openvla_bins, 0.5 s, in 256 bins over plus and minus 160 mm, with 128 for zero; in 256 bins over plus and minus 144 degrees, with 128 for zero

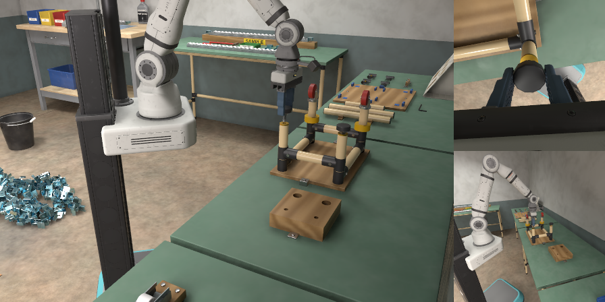R 175 -125 1268, 0 91 41, -58 34 -74, 38. Base. Camera 614, -2 -91 -40

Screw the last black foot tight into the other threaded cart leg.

128 135 131 128 128 128 68 128 128 128
